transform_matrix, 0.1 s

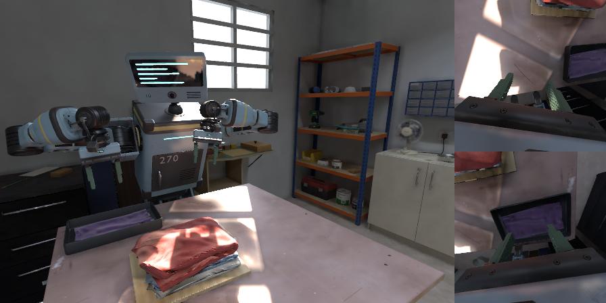R 385 -350 1074, 2 5 -100, -1 -100 -5, 68. L 379 11 1086, 9 -20 -98, -32 -93 16, 68. Base. Camera 1205 -397 1330, -83 52 -22, 53 85 -2
right matrix: 1.000 -0.008 0.015 0.385 -0.008 -0.998 0.054 -0.350 0.015 -0.055 -0.998 1.074; gripper: 0.068
left matrix: 0.942 -0.324 0.089 0.379 -0.302 -0.932 -0.199 0.011 0.147 0.161 -0.976 1.086; gripper: 0.068
base: 0.000 0.000 0.000

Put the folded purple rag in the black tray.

right matrix: 1.000 -0.007 0.016 0.385 -0.008 -0.998 0.056 -0.350 0.016 -0.056 -0.998 1.074; gripper: 0.070
left matrix: 0.943 -0.322 0.087 0.379 -0.301 -0.934 -0.193 0.010 0.144 0.155 -0.977 1.086; gripper: 0.071
